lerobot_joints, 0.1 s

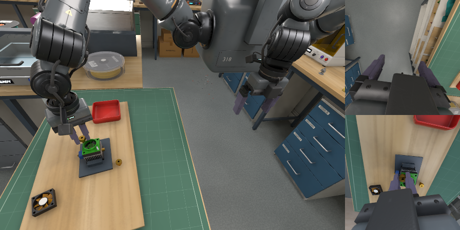R joints -7 134 -33 108 -39 31 -96, 321 -603 100, 0 0 -100, -46 89 0, 18. L joints 134 2 -105 115 -58 34 -152, 315 -58 181, 0 0 -100, 0 -100 0, 94. Torso joints 629. Base. Camera 665 -399 520, -70 15 -70, 15 99 7
{"right_j1.pos": -6.7, "right_j2.pos": 134.1, "right_j3.pos": -32.9, "right_j4.pos": 107.8, "right_j5.pos": -38.8, "right_j6.pos": 30.6, "right_j7.pos": -96.1, "right_grip.pos": 20, "left_j1.pos": 134.1, "left_j2.pos": 1.6, "left_j3.pos": -104.8, "left_j4.pos": 115.0, "left_j5.pos": -57.6, "left_j6.pos": 34.2, "left_j7.pos": -152.3, "left_grip.pos": 100, "t1.pos": 629.2, "forward.pos": 0.0, "left.pos": 0.0, "turn_left.pos": 0.0}

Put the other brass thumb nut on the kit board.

{"right_j1.pos": -6.6, "right_j2.pos": 134.2, "right_j3.pos": -33.1, "right_j4.pos": 107.7, "right_j5.pos": -38.2, "right_j6.pos": 30.9, "right_j7.pos": -120.9, "right_grip.pos": 0, "left_j1.pos": 134.1, "left_j2.pos": 1.5, "left_j3.pos": -104.8, "left_j4.pos": 115.0, "left_j5.pos": -57.6, "left_j6.pos": 34.1, "left_j7.pos": -152.3, "left_grip.pos": 100, "t1.pos": 629.9, "forward.pos": 0.0, "left.pos": 0.1, "turn_left.pos": 0.0}
